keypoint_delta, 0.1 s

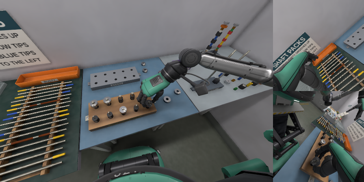R 67 351 195, -1 100 -2, -96 -1 -30, 27, tips 14 25 125, 24 67 126, 6 66 126, -10 43 56, -22 41 51. L -438 174 167, 0 100 0, 18 0 -98, 96, tips 15 12 123, 21 -106 124, 4 -106 125, -13 -107 122, -28 -104 102. Camera 420, 3 81 59, 100 -4 0

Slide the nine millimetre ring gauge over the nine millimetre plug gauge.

R501486500504501501495501499t500498500i500502500m500502500r500499500l500500500 L500500500
